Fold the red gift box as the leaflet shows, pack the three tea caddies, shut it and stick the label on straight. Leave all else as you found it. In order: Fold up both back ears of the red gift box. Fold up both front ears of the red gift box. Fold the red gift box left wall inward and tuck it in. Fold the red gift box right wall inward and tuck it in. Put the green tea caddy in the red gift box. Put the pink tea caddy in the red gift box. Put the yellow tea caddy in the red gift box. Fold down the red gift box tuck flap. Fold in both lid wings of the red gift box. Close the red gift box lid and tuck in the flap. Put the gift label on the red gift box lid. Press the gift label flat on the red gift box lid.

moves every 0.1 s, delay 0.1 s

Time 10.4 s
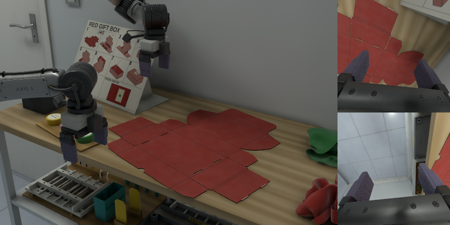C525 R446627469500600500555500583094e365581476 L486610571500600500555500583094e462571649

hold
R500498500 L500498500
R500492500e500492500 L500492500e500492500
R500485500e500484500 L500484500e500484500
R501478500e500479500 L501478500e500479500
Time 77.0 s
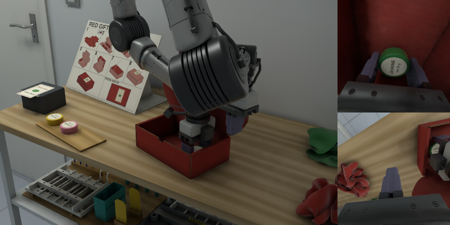C525 R537616474500600500435500576000e512553399 L517652505500600500576500565057e468576562

hold
hold
hold
hold
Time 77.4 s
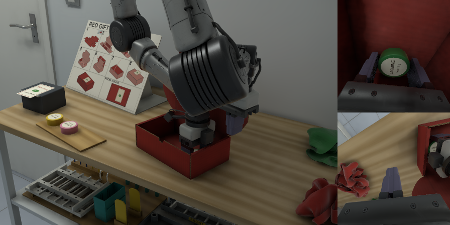C525 R537616474500600500435500576000e512553399 L517654505500600500576501566070e468576562

L500495500
L500473500
L498451501500500500506
L487448506e484503522
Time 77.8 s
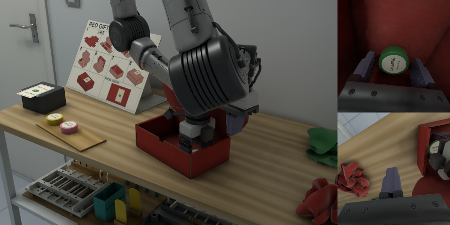C525 R538616474500600500435500576000e512553398 L517649505500600500576501566073e467576563

L473457512e477503526
L456475519501500500500
L446491523
L441499525
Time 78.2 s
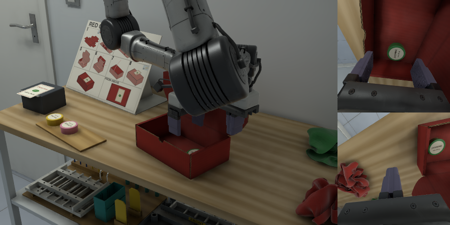C525 R538616474500600500435500576000e512553398 L504630511500600500576500566079e451577578

L441500525
L441500524
L442500524
L442500525
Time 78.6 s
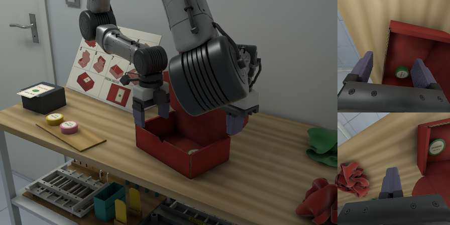C525 R537616474500600500435500576000e512553398 L478630522500600500575500566079e432572592

L442500525
L443500525
L443499524
L443499524e472472530
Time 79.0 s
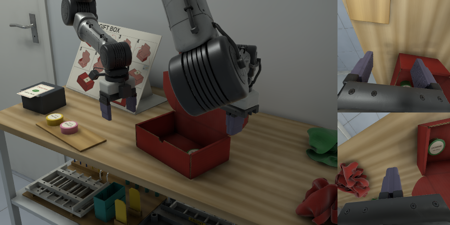C525 R537616474500600500435500576000e512553398 L454630533500600500576500566079e416561605

L443501524
L445508524
L446516523
L452529520
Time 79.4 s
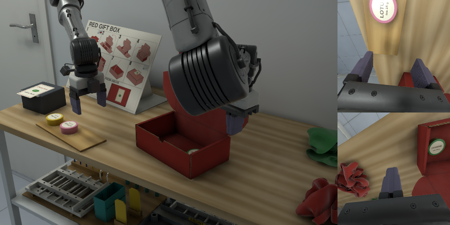C525 R537616474500600500435500576000e512553398 L429632544500600500576500566079e406550615

L461536517
L478525509
L492509503
hold
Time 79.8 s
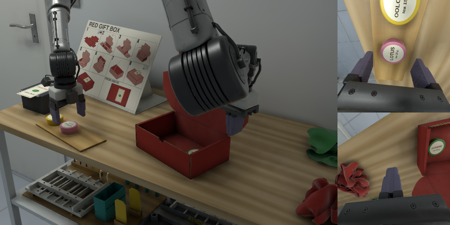C525 R537616474500600500435500576000e512553398 L415643550500600500576500566079e404548615

hold
L500511500
L500521501
L501521500
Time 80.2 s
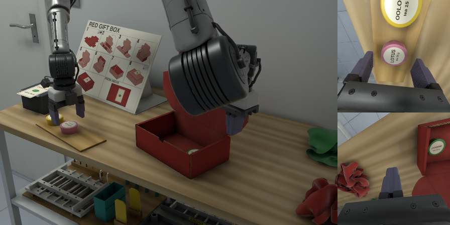C525 R537616474500600500435500576000e512553398 L415645550500600500576500566079e404549614

L500515500500500500475
L500508500
hold
hold
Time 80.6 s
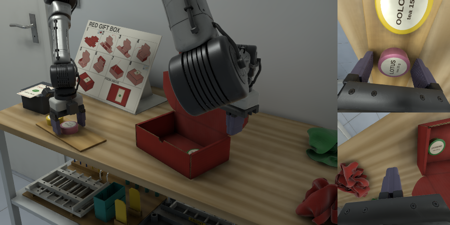C525 R537616474500600500435500576000e512553398 L415652550500600500575500566079e405552611

hold
hold
hold
hold
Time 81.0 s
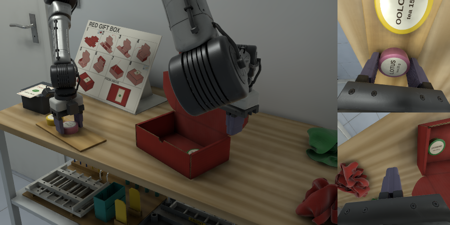C525 R537616474500600500435500576000e512553398 L416652550500600500575500566057e405552611

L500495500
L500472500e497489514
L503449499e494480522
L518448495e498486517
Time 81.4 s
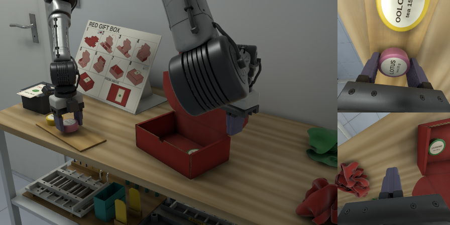C525 R538616474500600500435500576000e512553398 L416644550500600500576500566057e404547616

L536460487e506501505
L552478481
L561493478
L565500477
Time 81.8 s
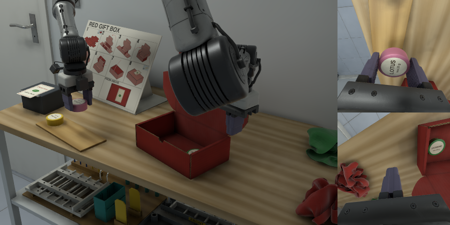C525 R537616474500600500435500576000e512553398 L432630544500600500576500566053e409553614

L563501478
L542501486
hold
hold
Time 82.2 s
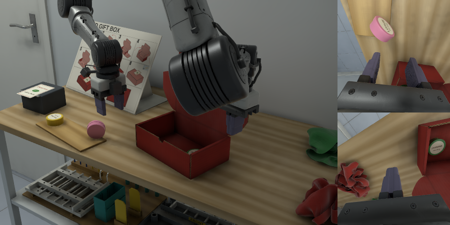C525 R538616474500600499435501576000e512553398 L454630536500600500576500566054e418561607

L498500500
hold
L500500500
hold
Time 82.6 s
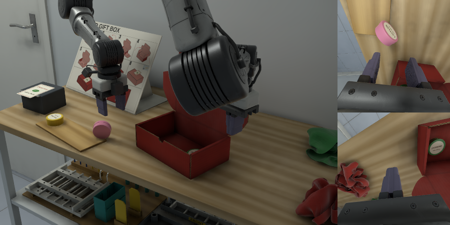C525 R538616474500600500435500576000e512553398 L453630536500600500576500566054e418561607

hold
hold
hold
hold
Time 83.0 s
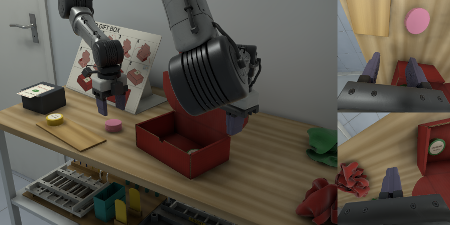C525 R537616474500600500435500576000e512553398 L453630537500600500576500566054e418561607

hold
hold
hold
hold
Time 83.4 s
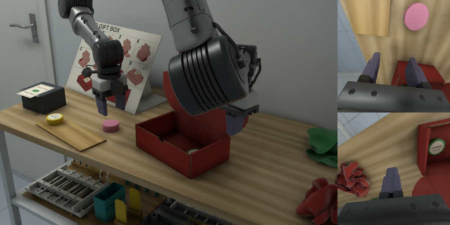C525 R537616474500600500435500576000e512553398 L453630537500600500576500566054e418561607

L500502502501501501525
L497509513506507504500
L494517525511513507500
L493522531514516508500
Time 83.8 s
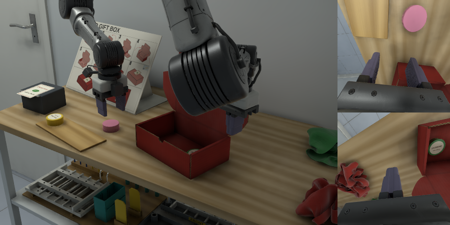C525 R537616474500600500435500576000e512553398 L452633540496600506580499560064e420562608

L492522531514516509500
L493522531513515508500
L493521530511513507500
L496513519507507504500
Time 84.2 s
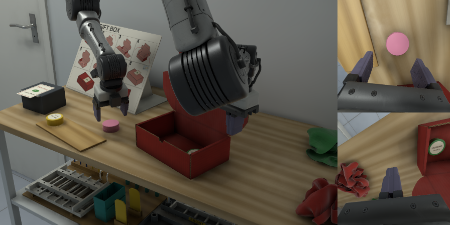C525 R538616474500600500435500576000e512553398 L450641552489596525591499542079e424563608

L499504507
L500500500500500500500
hold
hold
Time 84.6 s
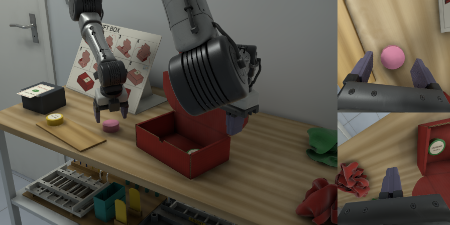C525 R537616474500600500435500576000e512553398 L449645557488594532593500536079e426563609

hold
hold
L499500499
hold
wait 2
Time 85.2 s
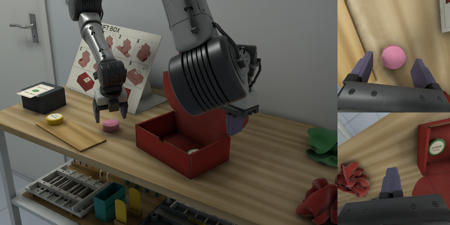C525 R537616474500600500435500576000e512553398 L448645557488594532593500536079e425563609

L501512502
L501522503500501501500
L501521502
L500515501500500500475
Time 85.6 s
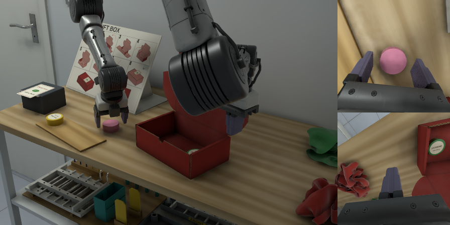C525 R537616474500600500435500576000e512553398 L449651558487594532594500535079e426564607

L499508500
hold
L500500500
hold
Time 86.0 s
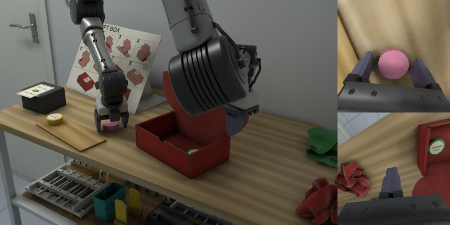C525 R537616474500600500435500576000e512553398 L449654558488594532593500536073e427565606

hold
hold
hold
R497500502502499501540 L500497500499500499500
